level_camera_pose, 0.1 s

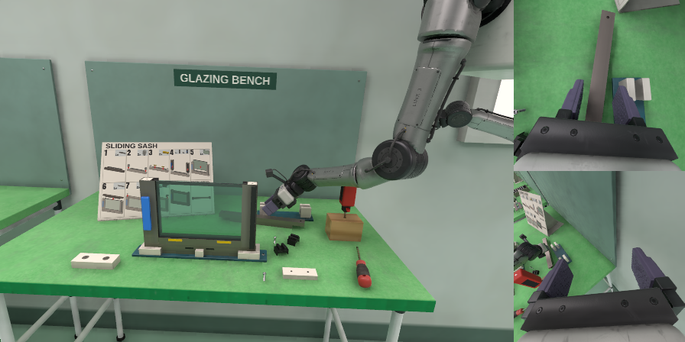R 579 89 1064, -76 34 55, 59 0 81, 94. L 58 386 919, -70 71 13, 18 0 98, 48. Base. Camera 455, 1 26 96, 100 -4 0
R645522516424534555559500581094 L515597480430571513518500598048 B500500500

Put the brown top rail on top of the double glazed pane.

L514597479430571513519500598048
